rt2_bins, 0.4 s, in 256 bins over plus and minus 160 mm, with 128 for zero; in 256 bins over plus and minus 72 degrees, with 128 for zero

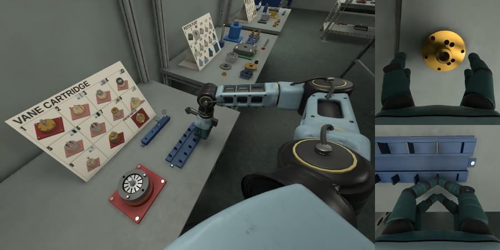R 402 -337 33, 0 0 -100, 41 -91 -1, 0, tips 18 -7 130, 19 7 131, -19 5 130, -19 -6 130. L 305 534 48, 0 0 -100, 70 -72 0, 112, tips 18 66 131, 19 -66 132, -19 -66 132, -19 66 131. Base. Camera 115 -45 572, 53 -38 -76, -58 -81 0

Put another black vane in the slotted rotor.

0 127 132 148 128 128 129 255 128 128 128 128 128 128 128 128 128 128 128 128 128 128 128 128 128 128 0 128 128 128 128 128 128 128 128 128 128 128 128 128 128 128
